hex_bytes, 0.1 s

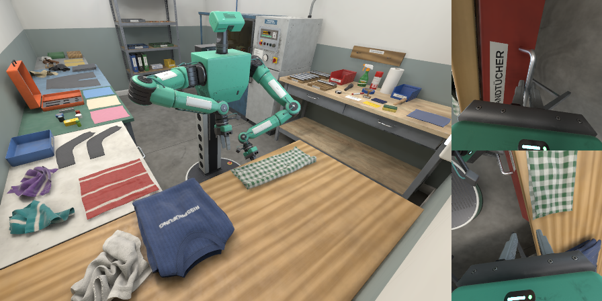R 18 617 909, 17 94 -30, 48 -34 -80, 41. L 228 840 1018, 44 65 -62, -37 76 53, 12. Base. Camera 1555, 2 58 82, 100 -3 0

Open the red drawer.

800800800800800800A067FD80C7F2800800800FFD800800800
